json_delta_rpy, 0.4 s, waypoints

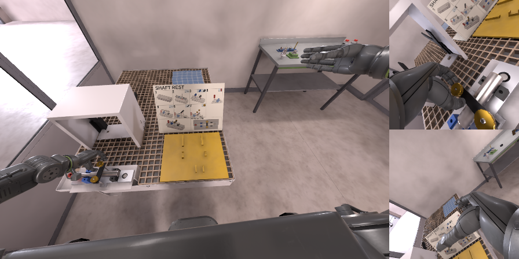R 457 -345 1455, 48 85 -21, 82 -52 -24, 81, tips 13 -10 103, 18 89 104, 3 90 105, -11 90 102, -24 88 86. L 414 405 1030, 0 0 -100, -95 32 0, 39, tips 13 -14 104, 20 -66 105, 5 -65 105, -9 -34 52, -18 -33 47. Base. Camera 127 -8 1599, 61 -6 -79, -10 -99 0

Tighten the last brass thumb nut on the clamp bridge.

{"right": {"position": {"x": 0.0, "y": -0.1, "z": -0.1}, "rotation": {"roll": 0.0, "pitch": -0.1, "yaw": 0.0}}, "left": {"position": {"x": 11.9, "y": 2.0, "z": 1.7}, "rotation": {"roll": 0.1, "pitch": 0.0, "yaw": 0.0}, "thumb": {"thumb_x": 0.4, "thumb_y": -0.1, "thumb_z": 0.0}, "index": {"index_x": 0.2, "index_y": 0.7, "index_z": 0.2}, "middle": {"middle_x": 0.0, "middle_y": 0.1, "middle_z": 0.0}, "ring": {"ring_x": 0.0, "ring_y": -0.2, "ring_z": 3.1}, "little": {"little_x": 0.7, "little_y": 0.2, "little_z": 1.2}}, "base": {"forward": 0.1, "left": -0.1, "turn_left": 0.0}}
